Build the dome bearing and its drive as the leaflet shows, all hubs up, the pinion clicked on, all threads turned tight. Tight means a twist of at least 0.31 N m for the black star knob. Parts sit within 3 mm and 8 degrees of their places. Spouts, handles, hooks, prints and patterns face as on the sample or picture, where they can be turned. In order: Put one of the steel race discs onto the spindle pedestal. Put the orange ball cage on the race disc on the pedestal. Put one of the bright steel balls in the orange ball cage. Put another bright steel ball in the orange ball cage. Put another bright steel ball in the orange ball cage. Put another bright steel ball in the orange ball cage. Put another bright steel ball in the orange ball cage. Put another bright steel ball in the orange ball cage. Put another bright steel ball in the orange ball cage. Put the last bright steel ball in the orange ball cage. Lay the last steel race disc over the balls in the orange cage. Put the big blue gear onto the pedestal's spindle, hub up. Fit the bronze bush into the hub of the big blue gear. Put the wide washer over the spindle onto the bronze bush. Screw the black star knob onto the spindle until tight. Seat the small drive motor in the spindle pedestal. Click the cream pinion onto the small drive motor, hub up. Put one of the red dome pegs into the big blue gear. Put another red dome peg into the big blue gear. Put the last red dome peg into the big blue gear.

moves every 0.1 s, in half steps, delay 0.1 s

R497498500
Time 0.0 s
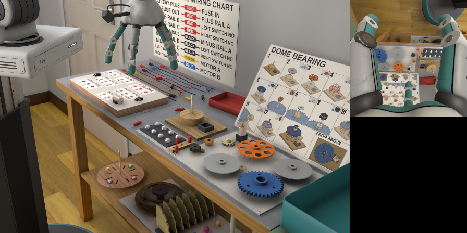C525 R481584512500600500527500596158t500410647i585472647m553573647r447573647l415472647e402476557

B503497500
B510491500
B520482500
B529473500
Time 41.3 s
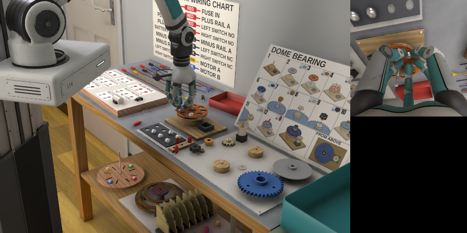C525 R506655609500600500545500589024t500480647i519494647m512516647r488516646l481494647e463508569

R469456469500482500500
R443488441500470500500
R431516427500466500500
R429532426499466501500
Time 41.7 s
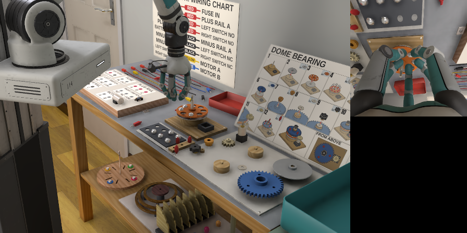C525 R499647603500600500533500594025t500480647i519494647m512516647r488517646l481494647e458499563

R431540427499466501500
R438542434500468500500
R456542453500474500500
R476540473500482500500
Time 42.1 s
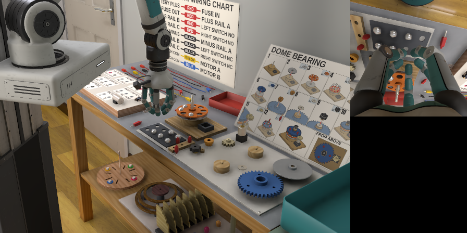C525 R485655587500600500508500600025t500480647i519494647m512516647r488517646l481494647e457498561

R489524488500490500500
hold
hold
R499522499
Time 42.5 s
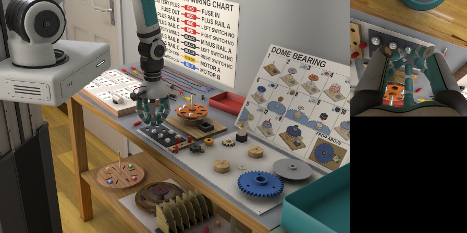C525 R482661584500600500499500600025t500480647i519494647m512516647r488517646l481494647e460501563

R499546499
R499548499
R500534500t500502500i498501500m499499500r501499500l502501500
R499518499t500505500i495502500m497496500r503496500l505502500
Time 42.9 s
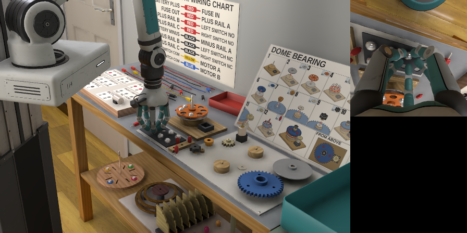C525 R482668584500600500499500600025t500480647i519494647m512516647r488517646l481494647e463507567

R499506499t500505500i495502500
R499502499t500505500i495502500m497496500r503496500l505502500
Rt500501499i498500499m499499499r500499499l502500499
Rt500504498i494502497m496495497r503495497l506501497
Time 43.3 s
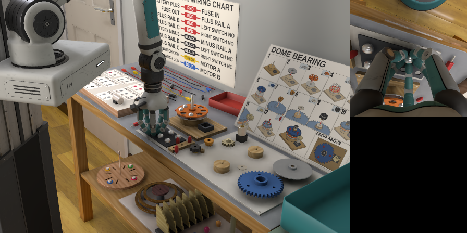C525 R482671584500600500499500600018t500484647i516495647m510514647r490514647l484495647e465509568

Rt500507496i490503494m494492494r506491494l511503494
Rt500509495i487504493m492490493r508490493l513504493
Rt500509495
R499500499r507491494
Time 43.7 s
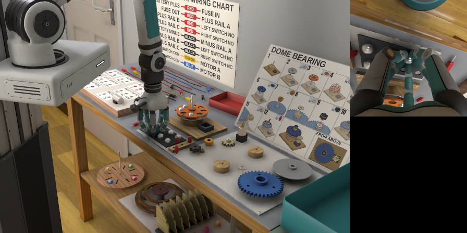C525 R482671584500600500499500600015t500484646i515495647m509513646r491513646l485495647e465509568

R499488499
R500472500500498500500
R509458505500494500500
R521450513500488500500
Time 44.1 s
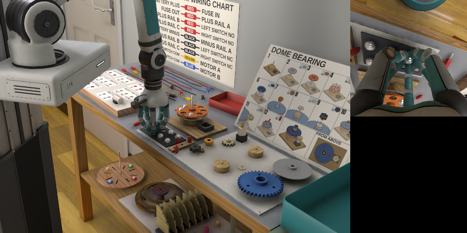C525 R482667584500600500498500600015t500485646i515495646m509513646r491513646l485495647e463507567

R543450527500484500500
R560454541500480500500
R566460546500478500500
R568464547500478500500
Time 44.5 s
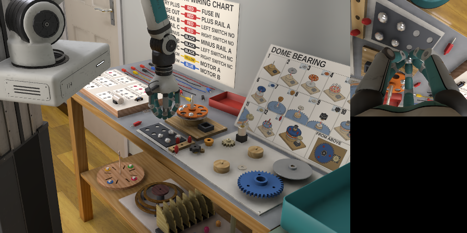C525 R493657591500600500485500599015t500485646i515495646m509513646r491513646l485495647e461502563

R565474545500480500500
R560486541500482500500
R538508523500488500500
R516524509501494499500
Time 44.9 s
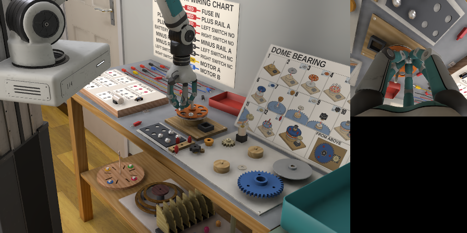C525 R507653601499600500470500596015t500485646i515495646m509513646r491513646l485495647e464504564

R501526501
R497518500t500506497i491503495m495493496r505493496l510503495
R496508499t500502499i497501499m498497499r502498499l503501499
R497502497t500499500i501500500m500501500r500501500l499500500
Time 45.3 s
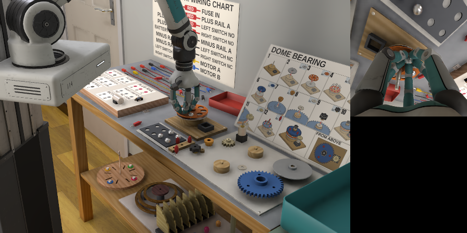C525 R508658602500600500469500595016t500484646i515495647m510513646r491513646l485495647e466509566

R497500497
R497500497500498500500m500501499r500500499
Rt500499499i501500499m501501499r499500499l499500499
Rt500497500i503499500m502502500r498502500l497499500
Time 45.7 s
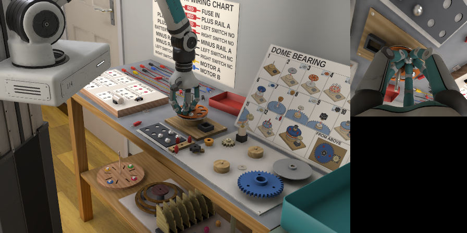C525 R507659601500600500468500595019t500483647i517495647m510514646r490515646l483495647e467509566

Rt500497500i503499500r498502500l497499500
Rm501501500
R499496499
R499484499
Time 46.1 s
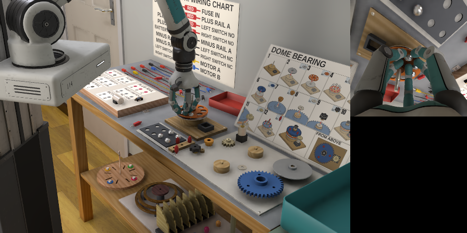C525 R507659601500600500468500595024t500480646i519494647m512516646r488516646l480494647e467509566

R499466499
R496444499500502500500
R494436492500508500500
R477466463500522500500
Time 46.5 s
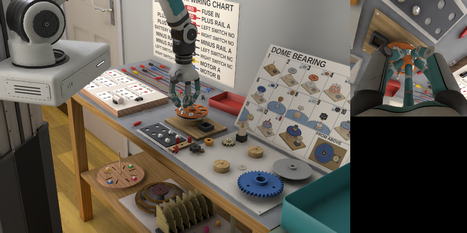C525 R507650601500600500469500595024t500480646i520494647m512516646r488517646l480494647e464505564

R459508431500538500500
R455538422500546500500
R459552426500544500500
R470552449500534500500
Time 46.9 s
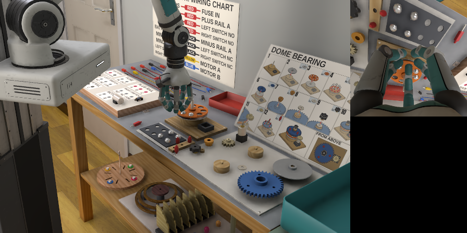C525 R499653588500600500498500600024t500480646i520494647m512516646r488517646l480494647e462499559

R483542471499524499500
R491524486499512499500
R496506496500504500500
hold
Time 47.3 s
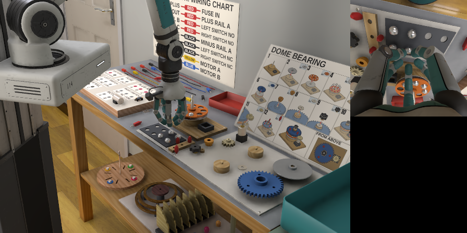C525 R496661582500600500513500599024t500480646i520494647m512516646r488517646l480494647e466503559

hold
R499522499
R499546499
R499546499
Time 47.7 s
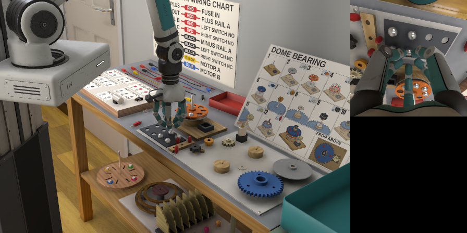C525 R496664582500600500513500599024t500480646i520494647m512516646r488517646l480494647e467505560

R500534500t500502500i498500500m499500500l502500500
R499520499t500505500i495501500m498497500r502497500l505501500
Rl505501500
R497502497t500505500i495502500m498497500r503497500l505502500
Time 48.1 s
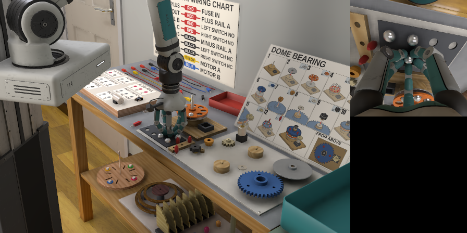C525 R496671582500600500513500599021t500483647i517495647m511515646r489515646l483495647e471511563

Rt500499500i499500500m500500501r503496500l503501500
Rt500501499i498500499m499499499r501499499l503501499
Rt500505497i493502496m496494496r503495497l507502496
Rt500509496i488503494m493491494r505492495l511503494
